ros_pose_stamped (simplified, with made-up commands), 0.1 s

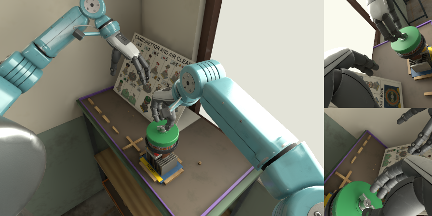R 530 -58 215, 0 -1 -100, 45 89 0, 28, tips 15 25 124, 24 68 125, 6 69 125. L 603 123 265, 1 0 -100, -19 98 0, 96, tips 15 12 123, 24 -106 124, 6 -106 125. Base. Camera 160 -263 620, 67 38 -64, 52 -85 4
right_pose: {position: {x: 0.5301, y: -0.0575, z: 0.2148}, orientation: {x: 0.230, y: 0.973, z: -0.003, w: 0.001}}
right_gripper: {position: 0.0280}
right_thumb: {thumb_x: 0.0154, thumb_y: 0.0252, thumb_z: 0.1239}
right_index: {index_x: 0.0237, index_y: 0.0679, index_z: 0.1249}
right_middle: {middle_x: 0.0061, middle_y: 0.0686, middle_z: 0.1249}
left_pose: {position: {x: 0.6033, y: 0.1232, z: 0.2654}, orientation: {x: -0.097, y: 0.995, z: 0.000, w: 0.003}}
left_gripper: {position: 0.0960}
left_thumb: {thumb_x: 0.0146, thumb_y: 0.0122, thumb_z: 0.1229}
left_index: {index_x: 0.0241, index_y: -0.1057, index_z: 0.1239}
left_middle: {middle_x: 0.0060, middle_y: -0.1059, middle_z: 0.1255}
base: {forward: 0.0000, left: 0.0000, turn_left: 0.000}

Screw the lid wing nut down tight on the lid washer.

right_pose: {position: {x: 0.5293, y: -0.0569, z: 0.2082}, orientation: {x: 0.347, y: 0.938, z: 0.000, w: 0.000}}
right_gripper: {position: 0.0285}
right_thumb: {thumb_x: 0.0155, thumb_y: 0.0249, thumb_z: 0.1239}
right_index: {index_x: 0.0237, index_y: 0.0680, index_z: 0.1249}
right_middle: {middle_x: 0.0061, middle_y: 0.0687, middle_z: 0.1249}
left_pose: {position: {x: 0.6036, y: 0.1234, z: 0.2652}, orientation: {x: -0.097, y: 0.995, z: 0.000, w: 0.003}}
left_thumb: {thumb_x: 0.0147, thumb_y: 0.0123, thumb_z: 0.1229}
left_middle: {middle_x: 0.0060, middle_y: -0.1058, middle_z: 0.1254}
base: {forward: 0.0001, left: 0.0001, turn_left: 0.000}
